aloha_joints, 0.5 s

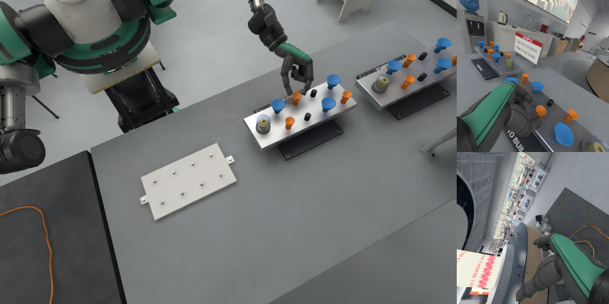R joints 79 18 13 126 -33 -106 96, 424 -485 493, 95 -30 10, -26 -91 -32, 96, tips 15 -12 123, 21 106 124, 4 106 125, -13 107 122, -28 104 102. L joints 71 103 -70 126 35 -37 131, 535 400 99, 64 -43 -64, -57 -82 -1, 14, tips 15 -27 124, 16 -66 125, 7 -44 66, -10 -40 58, -22 -41 53. Torso joints 186. Base. Camera 850 22 665, -41 17 -90, 53 85 -8
[1.241, 1.793, -1.221, 2.204, 0.608, -0.647, 2.278, 0.14, 0.015, -0.027, 0.124, 0.016, -0.066, 0.125, 0.007, -0.044, 0.066, -0.010, -0.040, 0.058, -0.022, -0.041, 0.053, 1.380, 0.321, 0.228, 2.202, -0.570, -1.858, 1.671, 1.00, 0.015, -0.012, 0.123, 0.021, 0.106, 0.124, 0.004, 0.106, 0.125, -0.013, 0.107, 0.122, -0.028, 0.104, 0.102, 0.186, 0.000, 0.000, 0.000]

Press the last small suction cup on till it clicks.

[1.285, 1.769, -1.195, 2.200, 0.686, -0.697, 2.211, 0.01, 0.015, -0.035, 0.125, 0.016, -0.057, 0.126, 0.006, -0.044, 0.075, -0.010, -0.040, 0.066, -0.021, -0.039, 0.060, 1.391, 0.323, 0.225, 2.198, -0.571, -1.862, 1.668, 1.00, 0.015, -0.012, 0.123, 0.021, 0.106, 0.124, 0.004, 0.106, 0.125, -0.013, 0.107, 0.122, -0.028, 0.104, 0.102, 0.184, 0.000, 0.000, 0.000]
